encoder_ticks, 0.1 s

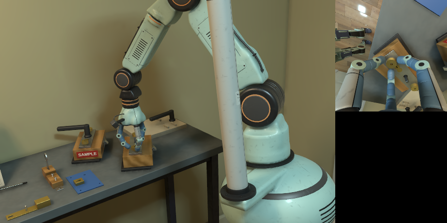R joints -18 23 116 -4 35 41, 403 138 86, 0 0 -100, 94 -34 0, 31, tips 0 -24 147, 20 12 146, -20 12 146. Torso joints 294. Base. Camera -555 888 654, 68 -65 -35, -71 -70 -6
1838,2309,3369,2006,2443,2516,31,0,-24,147,20,12,146,-20,12,146,294,0,0,2048

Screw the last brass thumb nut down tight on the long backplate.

1838,2309,3369,2006,2443,2197,31,0,-23,147,20,12,146,-21,12,146,294,0,0,2048
